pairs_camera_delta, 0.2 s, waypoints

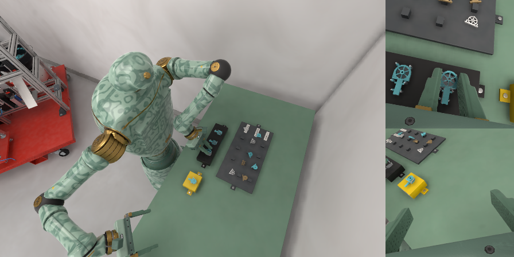R -158 373 664, 82 0 57, 33 81 -48, 110. L 80 111 923, 64 64 43, -48 76 -43, 23. Base. Camera 916, -8 -52 -85

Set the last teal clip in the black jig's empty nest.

R: position x=+0 y=+0 z=+0 | L: position x=+0 y=+6 z=+7 grip=-23 | base forward=+0 left=+0 turn_left=+0.0
